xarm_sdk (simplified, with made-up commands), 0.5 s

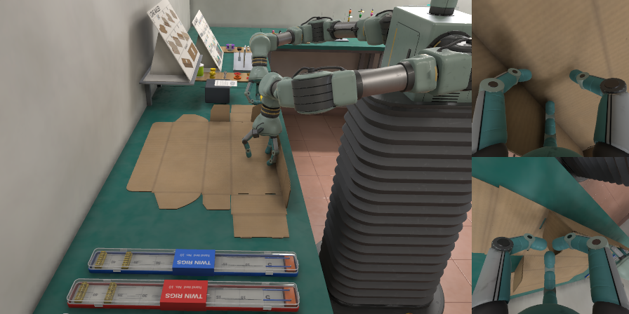R 487 -301 873, -1 43 -90, -2 90 43, 14, tips 0 -15 133, 13 5 131, -15 7 133. L 487 6 819, 10 0 -100, 99 2 10, 70, tips 0 43 145, 37 -21 146, -37 -22 146. Base. Camera 582 1081 1436, -1 -86 -50, -100 -1 2
right.set_servo_cartesian([486.7, -300.8, 873.3, 154.8, -0.1, -178.6])
right.set_gripper_position(81)
right.move_thumb(0.0, -14.7, 132.7)
right.move_index(12.6, 4.8, 131.5)
right.move_middle(-14.6, 7.0, 133.0)
left.set_servo_cartesian([487.4, 6.4, 819.1, 174.3, 0.0, 91.1])
left.set_gripper_position(416)
left.move_thumb(0.0, 43.0, 145.1)
left.move_index(37.2, -20.7, 145.7)
left.move_middle(-36.8, -21.7, 145.6)
base.move(0.0, 0.0, 0.0)

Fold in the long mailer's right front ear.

right.set_servo_cartesian([454.5, -248.3, 868.0, 154.8, 0.0, -178.6])
right.set_gripper_position(83)
right.move_thumb(0.0, -14.8, 131.8)
right.move_index(12.8, 9.0, 133.3)
right.move_middle(-13.0, 7.5, 133.0)
left.set_servo_cartesian([485.7, 7.2, 807.1, 173.9, 0.0, 91.3])
left.set_gripper_position(446)
left.move_index(36.1, -27.8, 147.2)
left.move_middle(-39.3, -24.4, 146.9)
base.move(-0.1, 0.1, 0.0)
